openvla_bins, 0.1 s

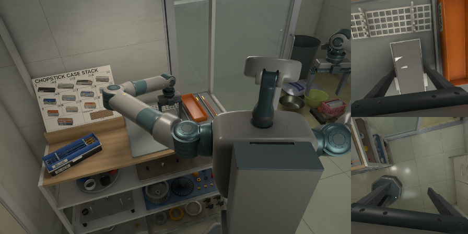R 695 -114 1164, 7 79 61, 99 0 -11, 128. L -24 7 1490, 7 79 61, 96 -22 17, 106. Base. Camera 951, -7 -79 -61

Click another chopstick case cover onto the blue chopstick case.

128 128 128 128 128 128 255 127 128 128 130 128 128 131 128 128 128
